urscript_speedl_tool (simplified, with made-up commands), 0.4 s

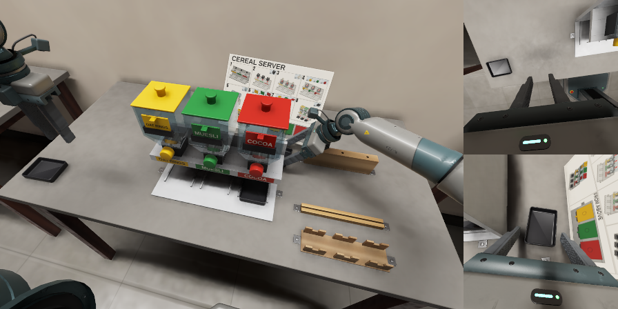R 190 602 544, -54 80 27, 45 0 89, 108. L -442 399 420, 1 100 0, 97 -1 -23, 43. Base. Camera 635, 0 75 66, 100 0 0

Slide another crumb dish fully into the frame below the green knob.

right: speedl(in_tool([-0.005, 0.000, 0.007, 0.00, 0.00, 0.00]), a=5)
right: rq_move(39)
left: speedl(in_tool([0.000, 0.000, 0.000, 0.00, 0.00, 0.00]), a=5)
left: rq_move(170)
set_base([0.000, 0.000, 0.000])
